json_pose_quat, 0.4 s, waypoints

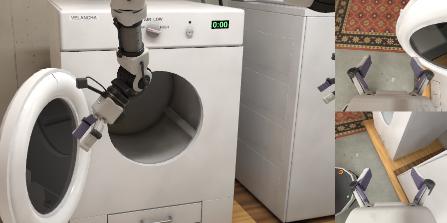R 609 -178 867, 41 64 -66, 90 -41 16, 96. L 333 726 872, -7 67 -74, 100 5 -6, 96. Camera -724 837 1267, 91 -29 -29, -30 -95 2
{"right": {"position": [0.609, -0.178, 0.867], "rotation": [0.159, -0.748, -0.518, -0.384], "gripper": 0.096}, "left": {"position": [0.333, 0.726, 0.872], "rotation": [0.280, -0.652, -0.667, -0.230], "gripper": 0.096}}

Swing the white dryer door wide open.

{"done": true}
